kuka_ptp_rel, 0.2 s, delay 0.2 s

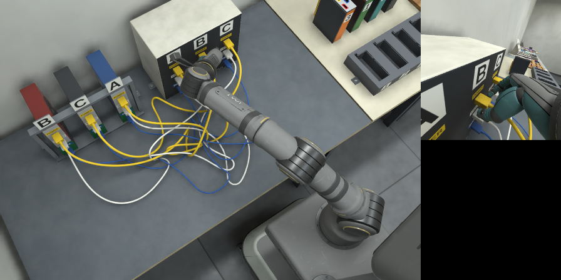R joints -38 42 -28 59 -34 66 124, 650 92 150, 56 -2 -83, 10 -99 9, 19, tips 14 17 105, 13 61 105, 6 36 59. Torso joints 443. Base. Camera 86 437 1127, 32 -21 -92, -54 -84 0

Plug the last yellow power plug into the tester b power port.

PTP_REL {A1 -1.98, A2 -3.83, A3 -0.67, A4 3.58, A5 -1.12, A6 0.55, A7 0.16}
GRIP(18.0)
SET_index({index_x -0.1, index_y 1.0, index_z 0.0})
SET_middle({middle_x 0.3, middle_y -0.1, middle_z 1.0})
